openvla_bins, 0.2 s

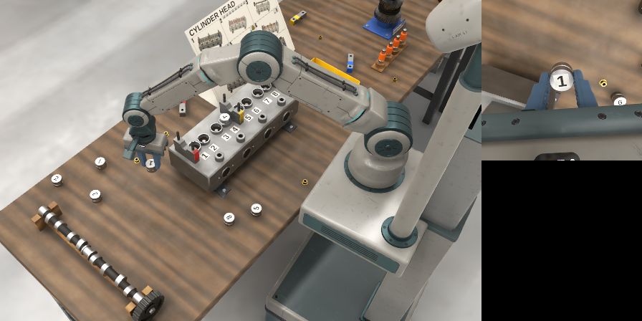R -258 7 1469, 1 61 80, -97 -17 14, 31. Base. Camera 1312, 0 -61 -80

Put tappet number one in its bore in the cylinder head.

140 100 104 128 135 139 47 128 128 128
